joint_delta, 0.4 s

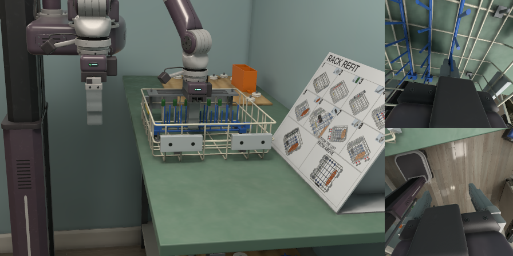R joints 90 17 37 105 1 20 -91, 61 -515 173, 0 0 -100, 0 -100 0, 94. L joints -59 65 22 53 0 41 59, 323 -246 59, 0 0 -100, 1 -100 0, 5. Torso joints 880. Base. Camera 70 -1498 459, 19 93 -31, 98 -18 4

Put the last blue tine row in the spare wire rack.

L501524498485498489496495 B500500500
